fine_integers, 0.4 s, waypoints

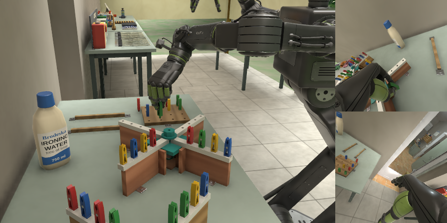R 352 -384 383, 0 0 -100, 100 0 0, 96, tips 15 -12 123, 21 106 124, 4 106 125, -13 107 122, -28 104 102. L 544 192 133, 1 -1 -100, -68 -73 0, 0, tips 15 -36 124, 16 -56 125, 6 -45 63, -10 -41 57, -22 -41 51. Base. Camera 506 1062 464, 1 -93 -38, -100 -2 0
35247,-38369,38273,-22174,-22179,14,9600,1494,-1206,12306,2111,10566,12424,395,10633,12532,-1254,10669,12162,-2815,10436,10223,54442,19241,13268,29201,-11547,164,0,1514,-3639,12356,1633,-5648,12490,647,-4500,6340,-1021,-4135,5655,-2166,-4086,5139,0,0,0

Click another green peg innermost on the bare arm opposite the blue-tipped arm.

35271,-38285,38306,-22177,-22188,36,9600,1492,-1200,12307,2112,10562,12425,393,10631,12533,-1256,10666,12164,-2816,10434,10224,57149,27003,14010,29999,-9350,122,31,1702,-5305,11725,1885,-4130,11829,643,-4506,6333,-1009,-4328,5559,-2162,-4185,5042,4,4,4
